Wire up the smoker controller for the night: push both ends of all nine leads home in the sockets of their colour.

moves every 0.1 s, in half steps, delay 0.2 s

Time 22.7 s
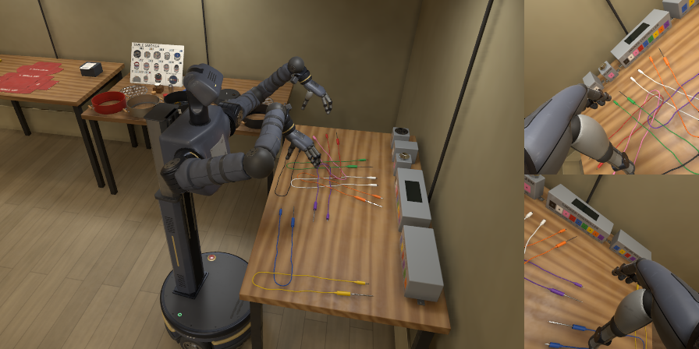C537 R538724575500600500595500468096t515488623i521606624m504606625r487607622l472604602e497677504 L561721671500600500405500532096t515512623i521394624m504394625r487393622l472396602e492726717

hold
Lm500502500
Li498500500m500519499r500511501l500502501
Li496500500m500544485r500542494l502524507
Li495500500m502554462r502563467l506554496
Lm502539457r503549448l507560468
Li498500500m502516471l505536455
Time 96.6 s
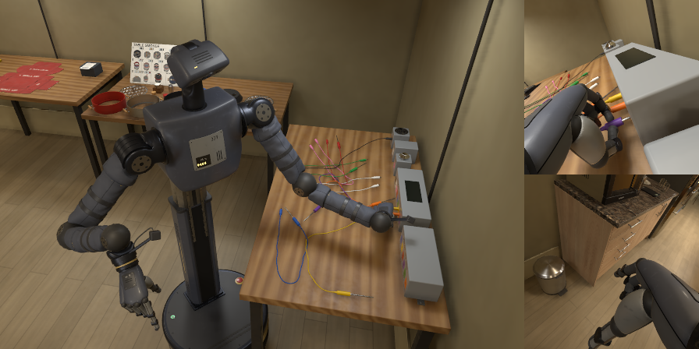C537 R427737420534594506516500401072t515488623i515606624m506544574r490540566l478539559e349731483 L630787558537588530487537408001t518466606i519444608m507455564r490457557l478459552e539742559

hold
Lt501494498i501506497r500500499
Li501507496m500500499
Lt502492497l500499499
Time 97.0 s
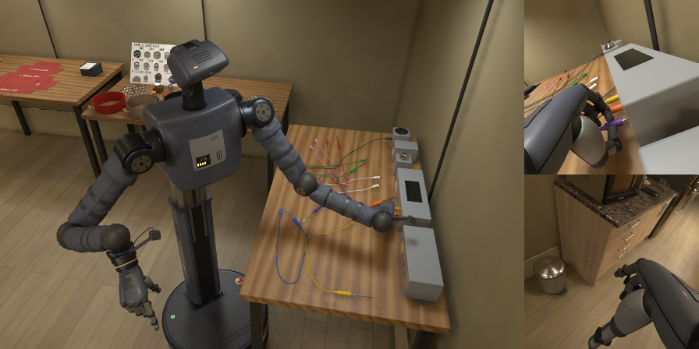C537 R427737420534594506516500401072t515488623i515606624m506544574r490540566l478539559e349731483 L631787558537588530487537408001t518466606i519444608m507455564r490457557l478459552e540741558

Lt503486493i503513492m500500501l500499500
L502502496t504478486i505520485r500500501l500500501
L506502495t504474483i506523481
L508500497t504474482i506524480m500500499r500500499l501500500
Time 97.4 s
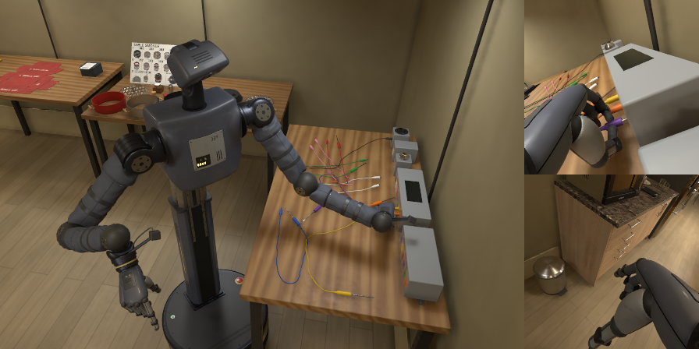C537 R427737420534594506516500401072t515488623i515606624m506544574r490540566l478539559e349731483 L631787558537588530487537408000t518465606i519444608m507455563r490457556l478458551e540741558

L510498499l500500499
L514496497
L520496496
L522498494
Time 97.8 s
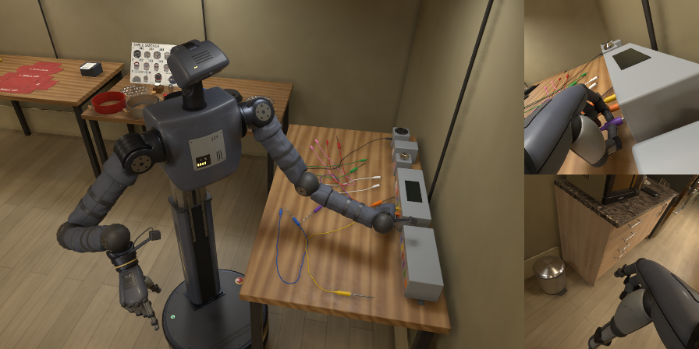C537 R427737420534594506516500401072t515488623i515606624m506544574r490540566l478539559e349731483 L632788557537588530487537408000t518464606i519444608m507455564r490457556l478458552e541740557

L522496494
L520496494
L520496494
hold
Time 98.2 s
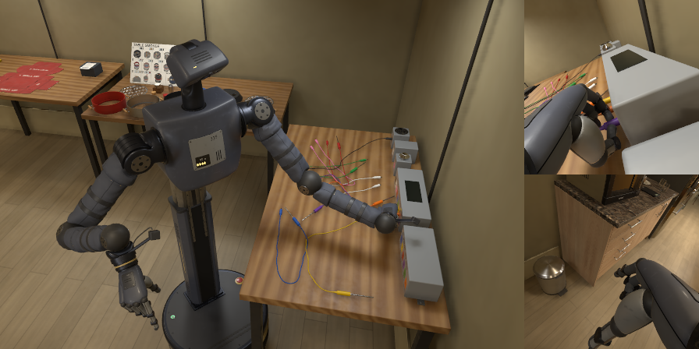C537 R427737420534594506516500401072t515488623i515606624m506544574r490540566l478539559e349731483 L634787557536588530487537408000t517463606i518444609m507455563r490457556l478459551e544737556

L517498492
hold
hold
L512498495
L506498497
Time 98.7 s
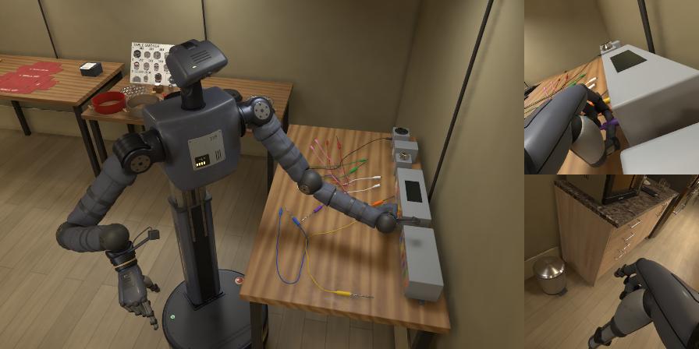C537 R427737421534594506516500401072t515488623i515606624m506544574r490540566l478539559e349731483 L634787557536588530487537408000t516463606i518444609m507455563r490457556l478459551e545737555

L500500498
L498500498
L498500500t504476482m500500499
hold
